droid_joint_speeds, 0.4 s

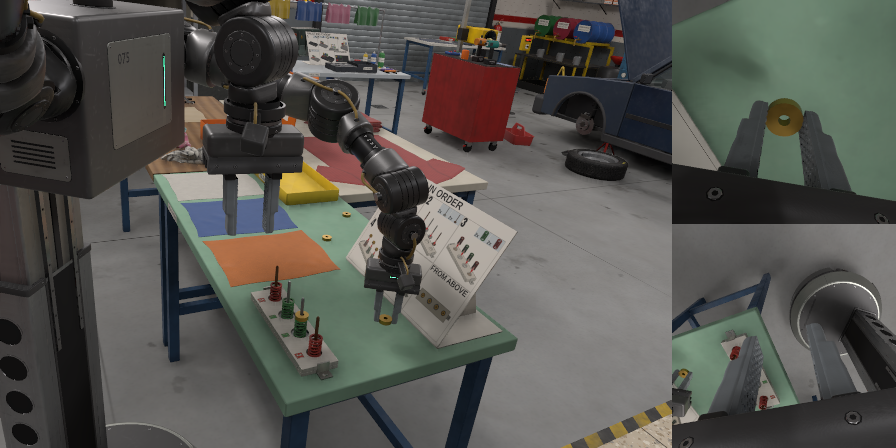R joints 140 41 -126 128 -68 28 -129, 419 -290 412, 0 0 -100, -87 -50 0, 36. L joints 81 -4 -119 46 -63 12 59, 615 79 73, 1 0 -100, -100 -7 -1, 26. Torso joints 845. Base. Camera 593 -883 697, -10 91 -41, 98 16 11

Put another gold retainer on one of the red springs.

[0.00, 0.00, 0.00, 0.00, 0.00, 0.00, 0.00, 0.67, 0.27, 0.14, 0.24, 0.86, -0.20, -0.23, 0.58, 1.00, 0.001, 0.000, 0.000, 0.000]
